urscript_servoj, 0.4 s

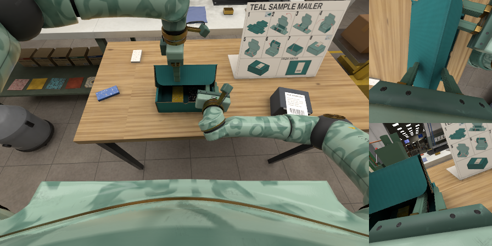R joints 54 30 -90 115 7 -111 135, 509 -106 968, 97 -9 -21, -11 -99 -8, 18. L joints 105 10 -107 76 128 -91 0, 524 24 1020, 3 -1 -100, -100 1 -3, 57. Torso joints 360. Base. Head 0 62. Camera 122 0 1377, 47 0 -88, 0 -100 0
servoj([0.9413, 0.5214, -1.5782, 2.0115, 0.1163, -1.9435, 2.3553]) # right
rq_move(213) # right
servoj([1.8369, 0.1704, -1.8612, 1.3283, 2.2415, -1.5951, 0.0076]) # left
rq_move(124) # left
set_torso([0.360])
set_base([0.000, 0.000, 0.0000])
set_head([-0.0020, 1.0813])

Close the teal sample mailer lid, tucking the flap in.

servoj([0.9310, 0.5220, -1.5762, 2.0227, 0.1134, -1.9559, 2.3546]) # right
servoj([1.8353, 0.1715, -1.8621, 1.3291, 2.2341, -1.5913, 0.0059]) # left
set_base([0.000, 0.000, 0.0001])
set_head([-0.0043, 1.0797])
